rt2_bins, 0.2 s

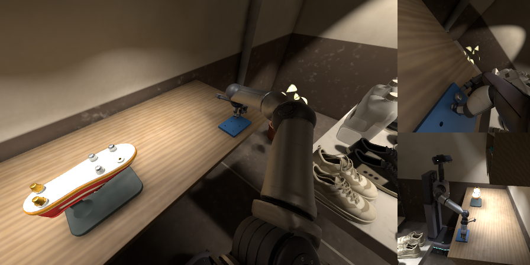R 497 -585 26, 0 0 -100, 13 -99 0, 18, tips 12 18 104, 13 60 105, 6 37 62, -8 34 55. Base. Head -36 44. Camera 117 -51 509, 58 -42 -70, -59 -81 0

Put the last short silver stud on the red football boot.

0 128 128 128 128 128 128 200 129 129 128 127 127 128 128 128 128 128 128 128 128 128 128 128 128
